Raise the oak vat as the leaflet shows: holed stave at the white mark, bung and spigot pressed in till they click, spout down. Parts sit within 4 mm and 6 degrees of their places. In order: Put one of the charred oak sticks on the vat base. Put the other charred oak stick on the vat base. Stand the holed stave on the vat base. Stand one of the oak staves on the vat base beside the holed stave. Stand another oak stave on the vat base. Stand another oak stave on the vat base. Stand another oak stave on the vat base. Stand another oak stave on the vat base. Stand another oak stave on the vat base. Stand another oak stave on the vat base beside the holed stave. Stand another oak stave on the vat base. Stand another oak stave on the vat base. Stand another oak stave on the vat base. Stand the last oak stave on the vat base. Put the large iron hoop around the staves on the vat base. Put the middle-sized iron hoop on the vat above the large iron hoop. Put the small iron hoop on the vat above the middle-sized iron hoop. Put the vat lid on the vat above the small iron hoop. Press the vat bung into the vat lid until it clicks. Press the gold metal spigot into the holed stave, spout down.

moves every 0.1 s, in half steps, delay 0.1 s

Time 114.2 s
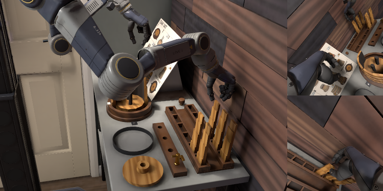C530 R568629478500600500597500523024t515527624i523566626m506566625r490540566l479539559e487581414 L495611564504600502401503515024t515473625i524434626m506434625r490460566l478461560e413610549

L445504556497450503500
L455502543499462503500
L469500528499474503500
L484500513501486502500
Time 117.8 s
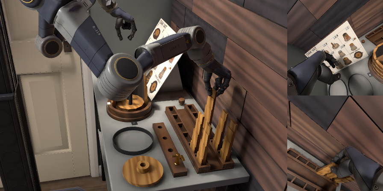C530 R562625480500600499596500526004t515535625i525553626m506556625r491540559l479539554e486581412 L481612578500600500405500469024t515473625i524434626m506434625r490460566l478461560e405609540

R409498541500478500500t503519493r499501499l500501498e476516489
R405498542500480500500e475518493
R403498543501480502500e477518497
R405500542499478503500r500501499l500501499e478518500
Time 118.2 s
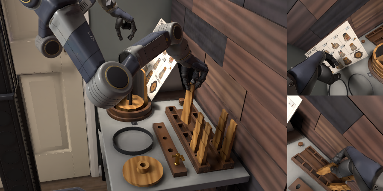C530 R543624488501600500591499541004t515535625i525553626m506556625r490541557l478541552e480585409 L481612578500600500405500469024t515473625i524434626m506434625r490460566l478461560e405609541

R407500542500478500500e482516503
R405500542500480500500e484514504
R404498541501480502500r500502499e489514509
R404498541501480502500e492514512
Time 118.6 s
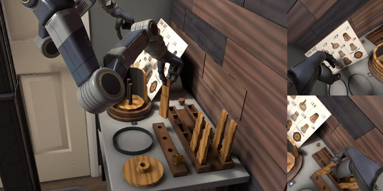C530 R522624498501600500584500555004t515535625i525553626m506556625r490541556l478542551e475589410 L481612579500600500405500469024t515473625i524434626m506434625r490460566l478461560e406609541

R404500541500480500500e494512516
R404500541500478500500
R405500538502478499500
R407502533503480497500
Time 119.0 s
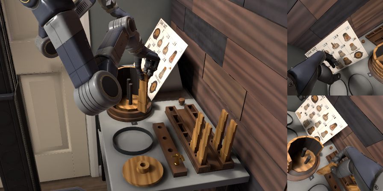C530 R501624507500600500574500567004t515535625i525553626m506556625r490543556l478542551e473592413 L481612579500600500405500469024t515473625i524434626m506434625r490460566l478461560e406609541

R412504518508484492500
R420506506513486490500
R436506499513490490500
R455504497511494491500t504519493
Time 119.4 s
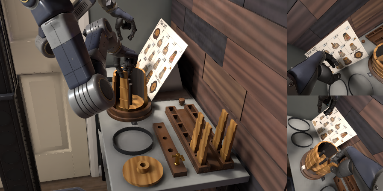C530 R482625512506600506564491576004t515535625i525553626m506556625r490543556l478542551e469594411 L481612579500600500405500469024t515473625i524434626m506434625r490460566l478461560e406609541

R471502497507496495500
R482502499504496498500
R489502500
R493500499502498499500
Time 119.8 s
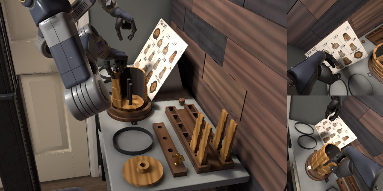C530 R475626511510599513561484578004t516535625i525553626m506556625r490543556l478542551e468592408 L481612579500600500405500469024t515473625i524434626m506434625r490460566l478461560e406609541

hold
hold
hold
R498500501
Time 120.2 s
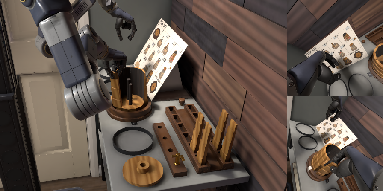C530 R475626511510599514560483578004t516535625i525553626m506556625r490543556l478542551e469591407 L481612579500600500405500469024t515473625i524434626m506434625r490460566l478461560e406609541

hold
R496500502500506500500
R498500505502516499500
R497502508504522500500t504519493i496489495
R495504509504524500500e482524525
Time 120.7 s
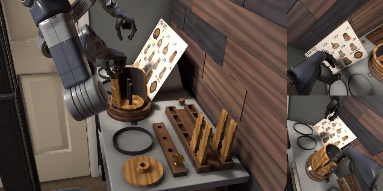C530 R475626512511598514564483575004t516535625i525553626m506556625r490543556l478542551e467594409 L481612579500600500405500469024t515473625i524434626m506434625r490460566l478461560e406609541

R495506509503520501500e496516526
R494506507501514502500e501510523
R494506502500510500500e502506514
R493506499
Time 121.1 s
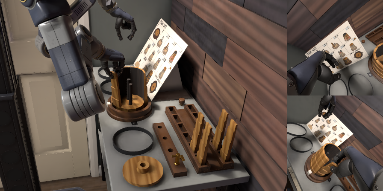C530 R474628514512598514575482564004t516535625i524554626m506555625r490543556l478542551e465597414 L481612579500600500405500469024t515473625i524434626m506434625r490460566l478461560e406609541

R492504497500504500500
R491504495e508498503
R491504495499502498500e517494504
R491504495e519492503
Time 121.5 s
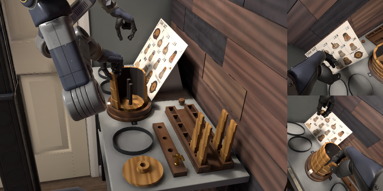C530 R473629514512598514577482561004t516535625i524554626m506555625r490543556l478542551e465598415 L481612579500600500405500469024t515473625i524434626m506434625r490460566l478461560e406609541

R499504503497502503500e504502509
R515506515489502511500
R517506519489500511500
R507502510496500506500
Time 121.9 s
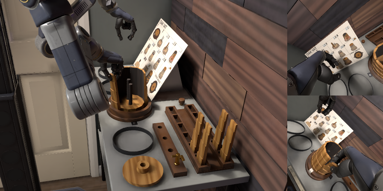C530 R474630515510599510579486560004t516535625i524554626m506555625r490543556l478542551e465599418 L481612579500600500405500469024t515473625i524434626m506434625r490460566l478461560e406609541

hold
R497500499500500500500
hold
hold
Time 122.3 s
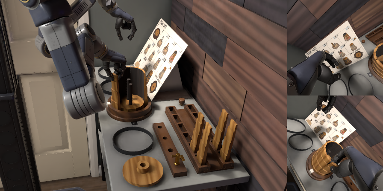C530 R475631516507599508579490561004t516535625i524554626m506555625r490543556l478542551e464600420 L481612579500600500405500469024t515473625i524434626m506434625r490460566l478461560e406609541

hold
R501502502498500501500
R504508505497502503500
R506512508494502507500
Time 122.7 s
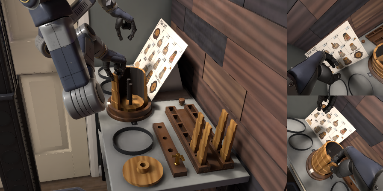C530 R475631516506600507579491561004t516535625i524554626m506555625r490543556l478542551e463601420 L481612579500600500405500469024t515473625i524434626m506434625r490460566l478461560e406609541

R507514510494502507500
R506514508495502504500
R505510507495502504500t503514495i498491497m499494497
R503504503t501505499i499497499m500498499
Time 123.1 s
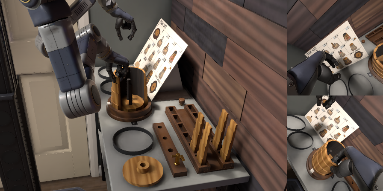C530 R477635518502600503580497560004t516535625i524554626m506555625r490543556l478542551e460603424 L481612579500600500405500469024t515473625i524434626m506434625r490460566l478461560e406609541

Rt500499500i500501500m500501500
Rt500498500i500502500m500502500
R497500499t500497500i500503500m500503500
Rt500496500i500504500m500504500
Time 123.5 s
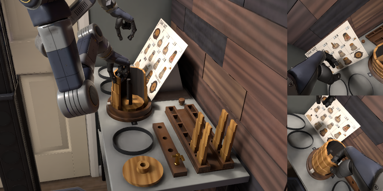C530 R477635518501600502580499559008t516533625i524555626m506557625r490543556l478542551e458604425 L481612579500600500405500469024t515473625i524434626m506434625r490460566l478461560e406609541

Rt500498500i499507500m500504500r500498504l500499504
Rt500501499i499505499r500499504l500499503
Rr500498507l501498506
Rt500501500r500500504l500499503
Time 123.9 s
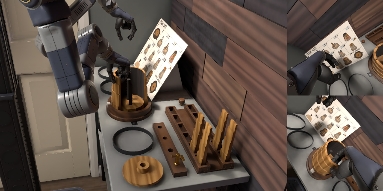C530 R477635519501600502580498559016t516530625i524561626m506561625r490542559l478541553e458604425 L481612579500600500405500469024t515473625i524434626m506434625r490460566l478461560e406609541

Rt499496500i500504500m500505500r500500503l500500503
R497488499i500504500r500500502l500500502
R499474498r500500502
R501454497
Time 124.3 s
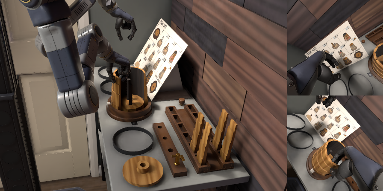C530 R477634518501600502580498559021t515529624i523565625m506565625r490541564l478540558e458604426 L481612579500600500405500469024t515473625i524434626m506434625r490460566l478461560e406609541

R504442494r500499501l501500501
R519454479500504500500r500499501
R539474464500508500500
R560490446498510501500
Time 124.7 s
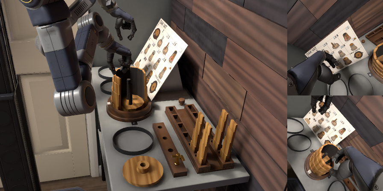C530 R479624517501600502581498558023t515528624i523566625m506566625r490540565l479539559e456605428 L481612579500600500405500469024t515473625i524434626m506434625r490460566l478461560e406609541

R573498436498512501500
R578500432500512500500
R577500430500512500500
R575500431500514500500 L496498500
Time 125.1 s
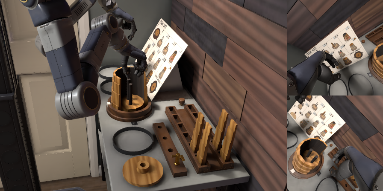C530 R495623504500600501586499551023t515528624i523566625m506566625r490540566l479539559e460601417 L482612579500600500405500469024t515473625i524434626m506434625r490460566l478461560e406609541

R576500433499514498500
R578500432499512498500
R580500432500512500500
R578500432500514500500
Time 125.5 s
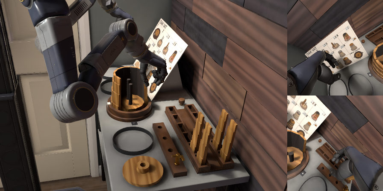C530 R512623489501600501590499543023t515528624i523566625m506566625r490540566l479539559e459596408 L481612579500600500405500469024t515473625i524434626m506434625r490460566l478461560e405609541

R578500432500514500500
R578500432499514498500
R578500432499514498500
R577500435500512500500
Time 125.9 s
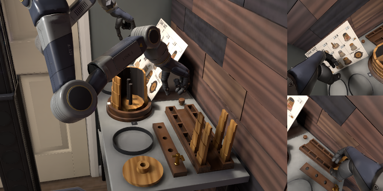C530 R531624474500600501594500533023t515528624i523566625m506566625r490540566l479539559e461593403 L481612579500600500405500469024t515473625i524434626m506434625r490460566l478461560e405609541

R572502439500512500500e526476485
R559510449499510498500
R544518460499508498500
R521522478
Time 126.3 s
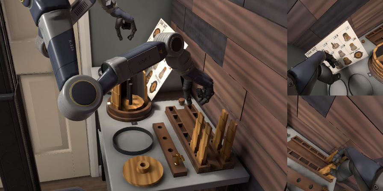C530 R547625460500600500597500525024t515528624i523566625m506566625r490540566l479539559e465588400 L481612578500600500405500469024t515473625i524434626m506434625r490460566l478461560e405609541

R506522493499502498500
R498514501
hold
hold
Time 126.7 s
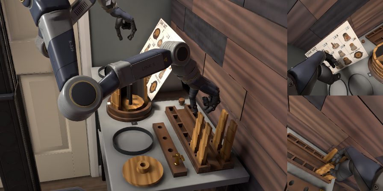C530 R550629457500600500597500523024t515528624i523566625m506566625r490540566l479539559e465589401 L481612578500600500405500469024t515473625i524434626m506434625r490460566l478461560e405609541

R498506501
R500514500
R501524502
R499530503t500503500i500497500m500496500
